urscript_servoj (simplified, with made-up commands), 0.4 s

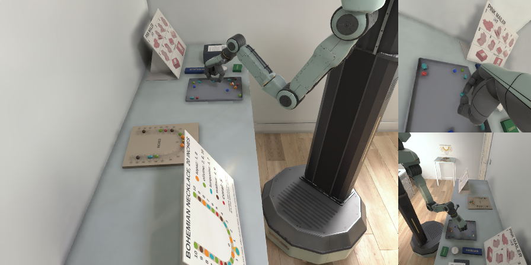R joints 80 20 108 0 -90 1, 204 -579 45, 2 0 -100, 16 -99 0, 0, tips 22 41 128, 24 68 130, 8 52 82, -13 49 73. Torso joints 572. Base. Camera 1071 451 859, -44 -62 -65, -77 63 -8
servoj([1.3966, 0.3479, 1.8768, 0.0066, -1.5769, 0.0174])
rq_move(255)
set_thumb([0.022, 0.041, 0.128])
set_index([0.024, 0.068, 0.130])
set_middle([0.008, 0.052, 0.082])
set_ring([-0.013, 0.049, 0.073])
set_torso([0.572])
set_base([0.000, 0.000, 0.0000])

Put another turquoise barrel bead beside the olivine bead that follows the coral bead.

servoj([1.1465, 0.3754, 1.8536, -0.2249, -1.6185, 0.3783])
set_thumb([0.022, 0.044, 0.127])
set_index([0.024, 0.065, 0.129])
set_base([0.000, 0.000, -0.0003])
